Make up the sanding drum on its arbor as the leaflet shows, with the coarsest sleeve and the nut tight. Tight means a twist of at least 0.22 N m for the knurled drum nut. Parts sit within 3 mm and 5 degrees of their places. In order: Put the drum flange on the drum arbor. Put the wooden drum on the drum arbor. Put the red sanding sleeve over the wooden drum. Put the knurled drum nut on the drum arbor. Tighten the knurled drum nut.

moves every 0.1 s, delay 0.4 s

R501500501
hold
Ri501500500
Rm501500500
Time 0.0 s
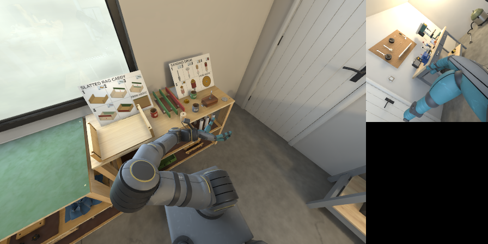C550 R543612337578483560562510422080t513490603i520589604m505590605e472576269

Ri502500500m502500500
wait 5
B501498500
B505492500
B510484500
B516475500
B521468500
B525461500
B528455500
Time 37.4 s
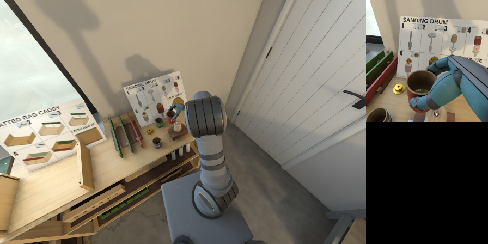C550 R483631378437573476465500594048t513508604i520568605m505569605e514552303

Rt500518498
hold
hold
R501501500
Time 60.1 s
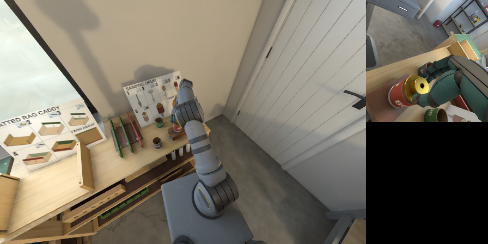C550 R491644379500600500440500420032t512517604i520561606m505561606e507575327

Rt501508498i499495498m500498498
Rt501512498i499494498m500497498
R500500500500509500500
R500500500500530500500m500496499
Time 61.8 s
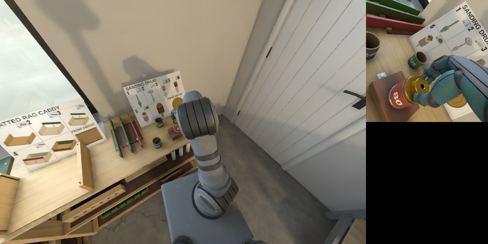C550 R491644380501600499424501566025t512518604i520556605m506555605e509552301

Rt500498500i500501500m500501500
R499498502t500498500m500501500
Rt500498500i500503500m500502500
Rt501495500i500506500m500506500
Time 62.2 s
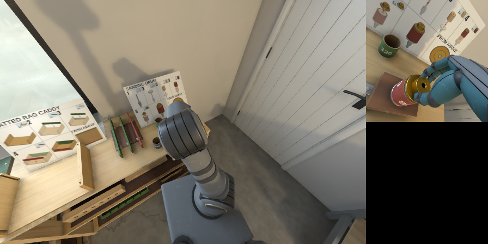C550 R492645380500600497487503599025t512519604i521557606m506556605e498553290

Rt501495500i499507500m500508500
Rt501497500i499505499
Rt501500500
R501500500500498500500
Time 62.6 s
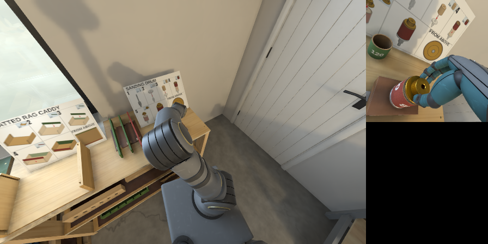C550 R491644380500600500497500600030t511516604i521559606m506558605e493556287

R501501500499485500500
R501501500499468500500
R501498501500452500500
R500493502501442501500
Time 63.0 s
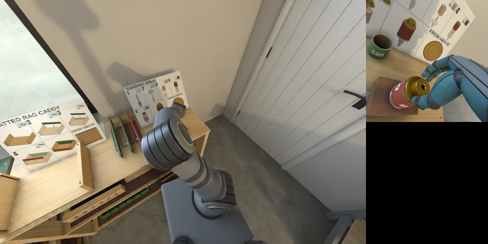C550 R491644380500600500496500600041t512512604i520565605m506566605e493556287

R498492502502437502500
R498493502502434502500
R499496501501434502500
R501498500500433502500
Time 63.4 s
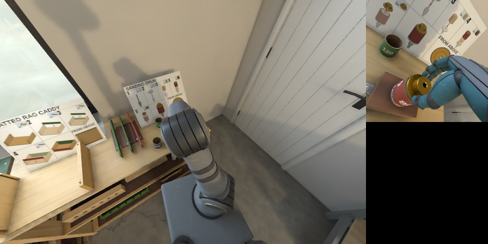C550 R492645380501600497471503596040t513513604i520565605m505566605e505551294

R502500499499434501500
R502501499499434501500
R502502499499434501500
R502503499499434501500
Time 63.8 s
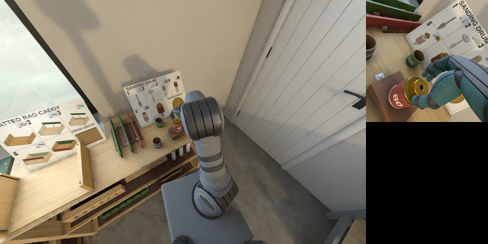C550 R491643380501600500417501555040t513513604i520565605m506566605e512553303

R502503499499434500500
R502503499499435500500t500501500m500499500
R501502499499448500500t500505500i500495500m500495500
Rt500505500m500495500
